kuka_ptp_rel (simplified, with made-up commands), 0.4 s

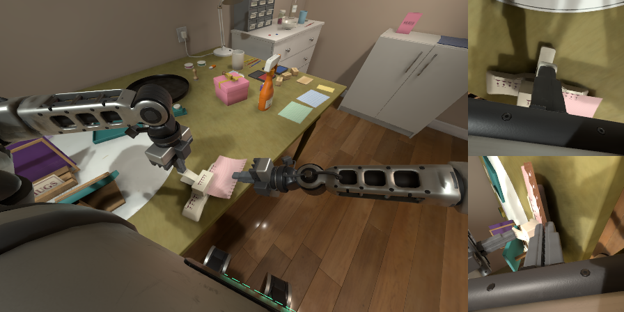R joints 82 21 -119 104 -38 0 21, 352 119 39, 1 88 -48, 0 -48 -88, 1. L joints 52 76 -61 136 77 -90 -32, 297 275 73, 0 1 -100, 100 0 0, 0. Torso joints 330. Base. Head 23 50. Camera 110 29 448, 59 25 -77, 39 -92 0

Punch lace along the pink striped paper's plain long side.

R: PTP_REL {A1 -0.06, A2 -0.04, A3 0.13, A4 -0.22, A5 0.03, A6 0.24, A7 0.02}
R: GRIP(0.0)
L: PTP_REL {A1 -2.56, A2 -0.23, A3 -1.74, A4 -1.31, A5 -3.37, A6 2.79, A7 -0.67}
L: GRIP(0.7)
